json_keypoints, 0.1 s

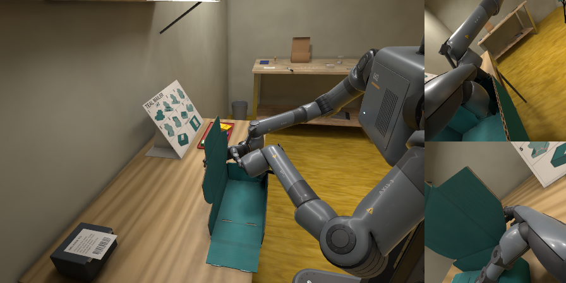R 576 -80 960, 6 99 -12, 100 -7 -6, 96, tips 17 -26 116, 30 118 116, 6 119 118, -19 119 114. L 427 -95 910, 0 -25 -97, 3 97 -25, 14, tips 17 -33 122, 25 -64 124, 6 -64 124, -14 -65 121. Base. Camera 417 685 1506, 22 -85 -49, -97 -22 -4
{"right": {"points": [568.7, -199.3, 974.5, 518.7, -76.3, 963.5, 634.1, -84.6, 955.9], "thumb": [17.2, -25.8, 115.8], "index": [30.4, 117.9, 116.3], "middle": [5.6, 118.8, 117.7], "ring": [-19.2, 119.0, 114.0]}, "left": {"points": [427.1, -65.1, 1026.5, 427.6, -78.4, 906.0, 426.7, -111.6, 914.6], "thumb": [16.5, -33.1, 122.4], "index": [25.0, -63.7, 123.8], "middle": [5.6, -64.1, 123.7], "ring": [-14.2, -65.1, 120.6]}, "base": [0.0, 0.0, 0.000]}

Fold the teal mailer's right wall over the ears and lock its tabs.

{"right": {"points": [568.9, -199.3, 974.1, 518.8, -76.3, 963.0, 634.2, -84.6, 955.7], "thumb": [17.1, -27.3, 114.9], "index": [30.5, 117.1, 116.7], "middle": [5.6, 118.8, 117.6], "ring": [-19.3, 118.8, 113.3]}, "left": {"points": [427.7, -64.5, 1026.2, 427.5, -85.3, 907.6, 426.9, -105.0, 912.8], "thumb": [18.5, -52.1, 115.4], "index": [24.1, -52.4, 120.9], "middle": [5.6, -58.1, 121.7], "ring": [-14.2, -61.1, 119.6]}, "base": [-0.1, 0.0, 0.000]}
